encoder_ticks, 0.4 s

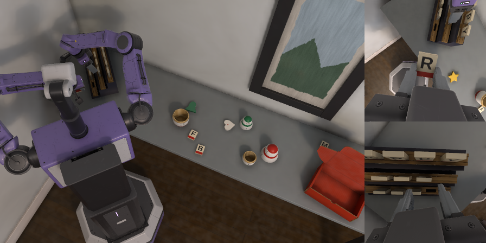R joints 121 17 49 85 87 97 -72, 537 -151 150, -4 -29 -96, -100 -7 7, 52. L joints 128 19 85 123 -51 -88 124, 343 -46 270, 34 -14 -93, -11 -99 11, 35. Torso joints 677. Base. Camera -642 -78 1595, 42 -22 -88, -42 -91 2
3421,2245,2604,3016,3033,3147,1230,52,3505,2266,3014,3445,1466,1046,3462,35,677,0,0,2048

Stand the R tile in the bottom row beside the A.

3527,2516,2626,3207,3092,3125,1052,52,3395,2182,3008,3408,1215,1141,3332,25,676,0,0,2048
